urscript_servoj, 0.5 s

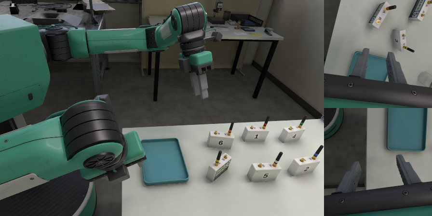R joints 91 16 -76 72 -71 89 -90, 644 35 131, -18 42 -89, 54 80 26, 65. L joints 92 53 -66 95 79 -99 -83, 662 341 198, 36 -1 -93, 79 -53 31, 32. Torso joints 441. Camera 876 -177 517, -46 68 -57, 80 59 7
servoj([1.5836, 0.2754, -1.3207, 1.2587, -1.2440, 1.5463, -1.5791]) # right
rq_move(105) # right
servoj([1.6055, 0.9190, -1.1566, 1.6581, 1.3856, -1.7260, -1.4489]) # left
rq_move(181) # left
set_torso([0.441])

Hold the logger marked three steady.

servoj([1.4589, 0.2253, -1.2454, 1.1154, -1.1882, 1.3054, -1.3675]) # right
servoj([1.6458, 0.7378, -1.2043, 1.4105, 1.3982, -1.7782, -1.7930]) # left
set_torso([0.440])
